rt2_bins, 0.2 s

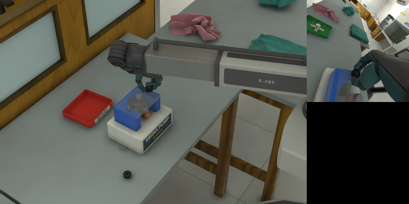R 663 104 177, -1 0 -100, -47 -88 0, 24, tips 15 27 122, 24 65 123, 7 66 124, -8 31 78, -18 32 70. Base. Camera -139 1199 1337, 43 -60 -67, -82 -57 -2

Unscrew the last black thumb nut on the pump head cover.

0 128 128 128 128 128 179 238 131 146 117 127 118 125 128 119 123 128 128 126 129 127 125 128 128 128
